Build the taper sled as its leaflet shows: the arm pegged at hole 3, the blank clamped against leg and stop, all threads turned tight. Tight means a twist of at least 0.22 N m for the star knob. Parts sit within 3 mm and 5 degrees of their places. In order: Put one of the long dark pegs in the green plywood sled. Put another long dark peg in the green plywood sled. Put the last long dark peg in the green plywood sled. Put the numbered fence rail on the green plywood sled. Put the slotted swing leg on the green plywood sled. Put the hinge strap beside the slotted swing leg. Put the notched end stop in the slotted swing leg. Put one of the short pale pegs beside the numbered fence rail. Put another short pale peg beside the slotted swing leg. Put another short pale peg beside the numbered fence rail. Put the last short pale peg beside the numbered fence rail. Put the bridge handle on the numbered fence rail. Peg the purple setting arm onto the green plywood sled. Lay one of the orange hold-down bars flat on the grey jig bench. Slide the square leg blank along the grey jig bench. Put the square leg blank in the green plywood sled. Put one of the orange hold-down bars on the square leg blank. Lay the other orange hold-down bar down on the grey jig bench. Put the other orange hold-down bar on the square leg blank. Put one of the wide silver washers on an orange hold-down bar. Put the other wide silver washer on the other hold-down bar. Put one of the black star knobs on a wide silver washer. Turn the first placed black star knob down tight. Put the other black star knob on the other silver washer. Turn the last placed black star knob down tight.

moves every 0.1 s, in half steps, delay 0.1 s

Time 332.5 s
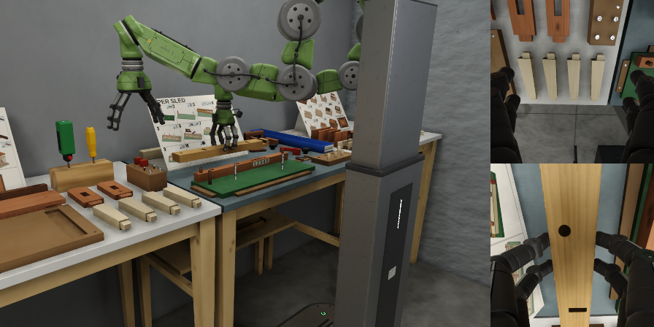C516 R482584623499600500566501425043t518471646i518531646m482531646r482471646e559525609 L423546533501600500572500569126t518574647i518426647m482426647r482574647e496510531

R569478424499506498500
R570480422499506498500
R570480422499504498500
R569480424499504498500
R569480426499506498500
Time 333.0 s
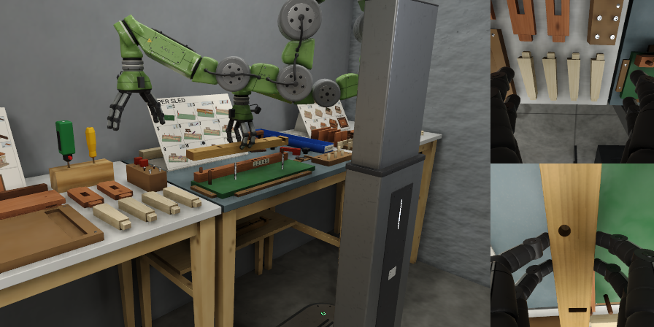C516 R498578605499600500563501422043t518471646i518531646m482530646r482471646e577529600 L423546532501600500572500569126t518574647i518426647m482426647r482574647e496510531

R563484431499506498500
R545498450
R527512472
R513512489
hold
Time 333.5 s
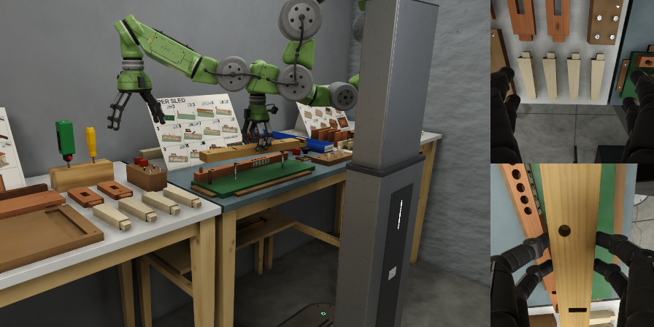C516 R513576588499600500560500420043t518471646i518531646m482530646r482471646e588532596 L423546532500600500572500569126t518574647i518426647m482426647r482574647e496510531

hold
hold
hold
hold
R502498499
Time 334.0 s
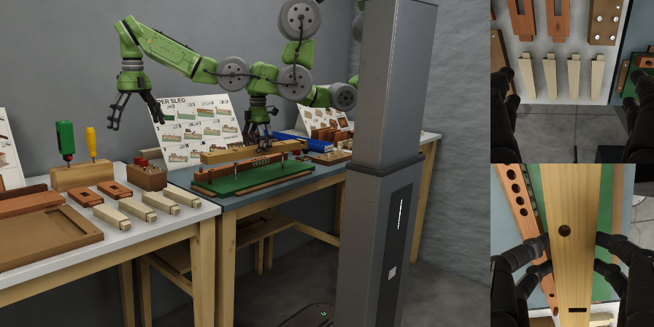C516 R514577588500600499560500420043t518471646i518531646m482530646r482471646e589532596 L423546533500600500572500569126t518574647i518426647m482426647r482574647e496510531

R502498499
hold
hold
hold
R504500499
R505504497501500502500
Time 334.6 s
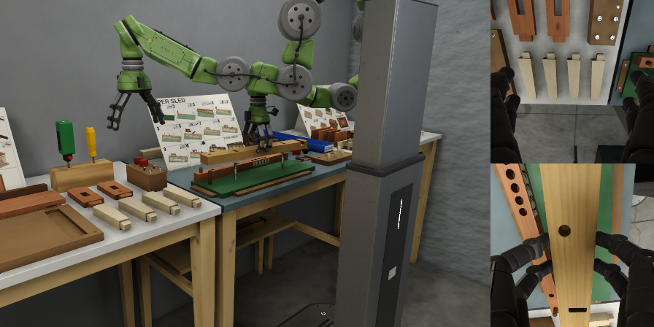C516 R514577588500600499560499420043t518471646i518531646m482530646r482471646e589532596 L423546532500600500572500569126t518574647i518426647m482426647r482574647e496510531

R503506497
R502508499
R502508499
R504508499
R504508499
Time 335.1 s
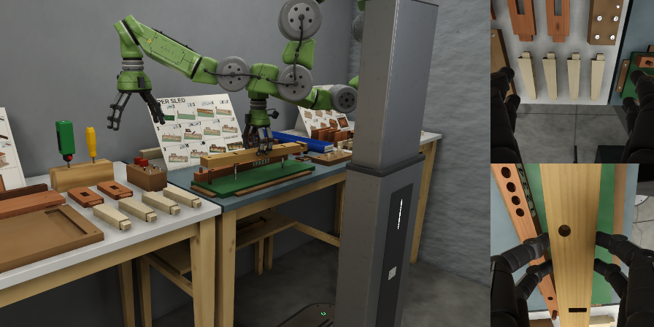C516 R514580587499600500560501420043t518471646i518531646m482530646r482471646e589534596 L423546532500600500572500569126t518574647i518426647m482426647r482574647e496510531

R504506501
R502506501
R502508501
R502508499
R502506501
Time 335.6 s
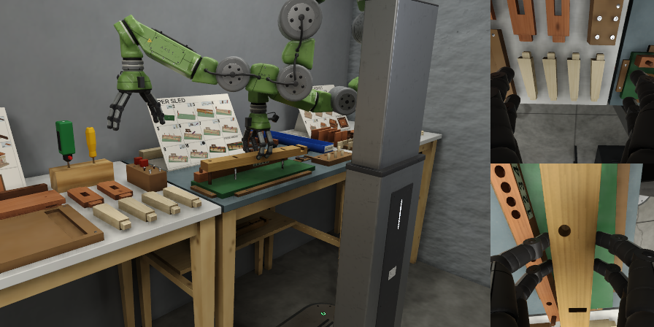C516 R514583587499600500560500420043t518471646i518531646m482530646r482471646e590535596 L423546532500600500572500569126t518574647i518426647m482426647r482574647e496510531

R504506501
R504506499
hold
Rt500526490i500463486r500538483
hold
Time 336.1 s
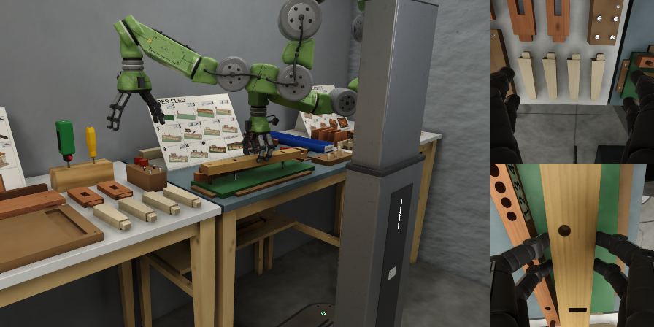C516 R514586587499600500560500420043t518471646i518531646m482530646r482471646e590537596 L423546532500600500572500569126t518574647i518426647m482426647r482574647e496510531

hold
R502508501
R502518501
R504522501
R504522501
R504524499
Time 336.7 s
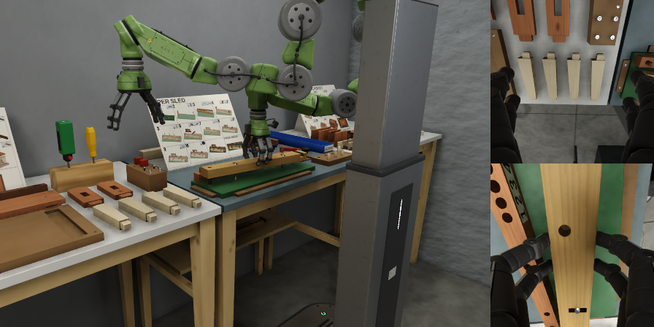C516 R514589587499600500560501420043t518471646i518531646m482531646r482471646e590538596 L423546532500600500572500569126t518574647i518426647m482426647r482574647e496510531

R502522501
R502518501
R502514499
hold
R504502499
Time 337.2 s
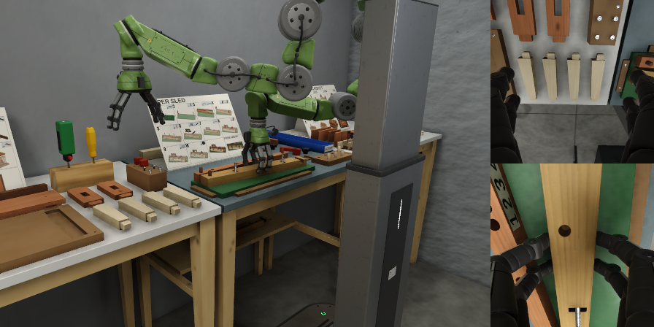C516 R514595587499600500560500420043t518471646i518531646m482531646r482471646e591540596 L423546532500600500572500569126t518574647i518426647m482426647r482574647e496510531

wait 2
R504504499t500514496i500480495m500479494r500521494
R504502499t500499500i500499500m500499500r500501500
Ri500501500m500501500r500499500
Rt500499500i500501500m500501500r500499500
Rt500499500i500502500m500501500r500499500
Rt500498500i500502500m500502500r500498500
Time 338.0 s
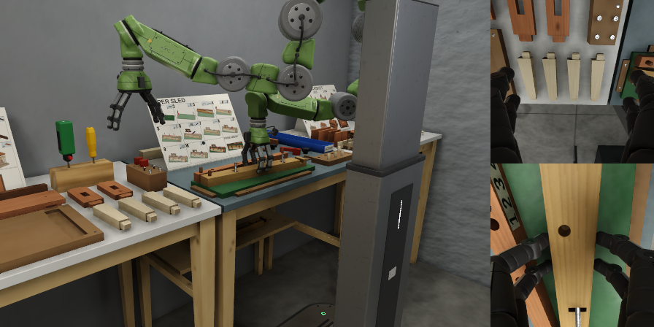C516 R514596587499600500560501420048t519469646i518533646m482533646r482469646e591540596 L423546532500600500572500569126t518574647i518426647m482426647r482574647e495510531

Rt500494500i500505500m500506500r500494500
R504496501i500504500m500505500r500494500
R504480501m500503500r500496500
R502464501
R502454501
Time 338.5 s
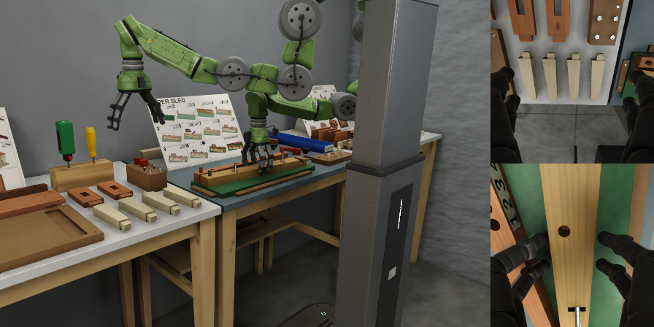C516 R514594587499600500560500420058t519463646i518537646m482538646r482463646e591540596 L423546532500600500572500569126t518574647i518426647m482426647r482574647e496510531

R503452505
R503468534501504498500
R504488568501506498500
R505500591500508500500
R506504604500508500500
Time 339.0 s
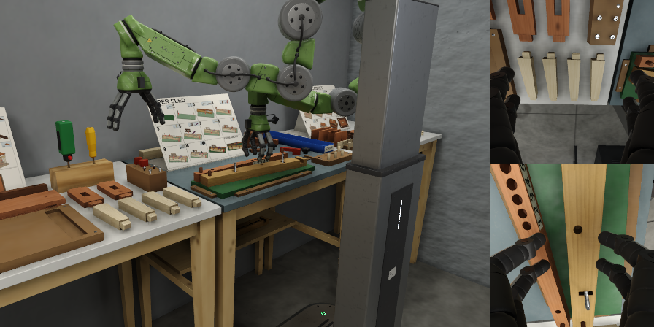C516 R514585595499600500558500419059t519463646i518537646m482537646r482463646e590537598 L423546532500600500572500569126t518574647i518426647m482426647r482574647e496510531

R505508605502508501500
R505508605502508501500
R505508605502510501500
R505506605502510501500
R505508607502508501500
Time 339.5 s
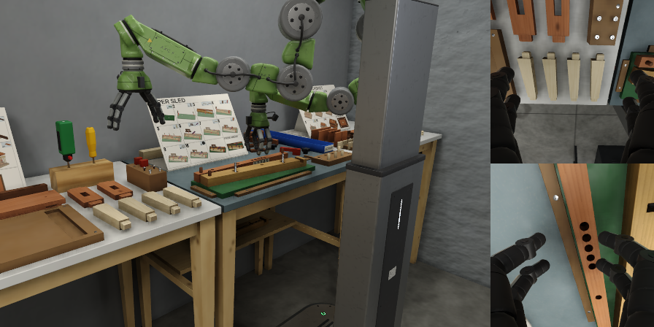C516 R515587621499600499552500415059t519463646i518537646m482537646r482463646e589536605 L423546533500600500572500569126t518574647i518426647m482426647r482574647e496510531

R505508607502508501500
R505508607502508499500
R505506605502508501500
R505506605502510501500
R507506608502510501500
